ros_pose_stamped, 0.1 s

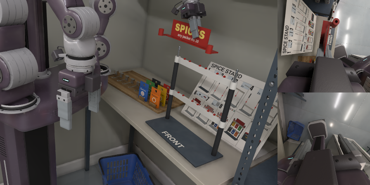R 297 -186 283, 1 1 -100, 0 -100 -1, 94. L 402 400 424, 42 -26 -87, -50 -87 2, 7. Base. Camera 652 -611 601, -39 82 -41, 88 47 10
right_pose: {position: {x: 0.2972, y: -0.1858, z: 0.2825}, orientation: {x: -1.000, y: 0.000, z: -0.003, w: 0.003}}
right_gripper: {position: 0.0940}
left_pose: {position: {x: 0.4016, y: 0.4004, z: 0.4244}, orientation: {x: 0.935, y: -0.246, z: 0.245, w: 0.076}}
left_gripper: {position: 0.0070}
base: {forward: 0.0000, left: 0.0000, turn_left: 0.000}

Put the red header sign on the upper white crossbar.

right_pose: {position: {x: 0.2978, y: -0.1859, z: 0.2824}, orientation: {x: -1.000, y: 0.000, z: -0.003, w: 0.003}}
left_pose: {position: {x: 0.4414, y: 0.3764, z: 0.4226}, orientation: {x: 0.934, y: -0.249, z: 0.245, w: 0.077}}
left_gripper: {position: 0.0000}
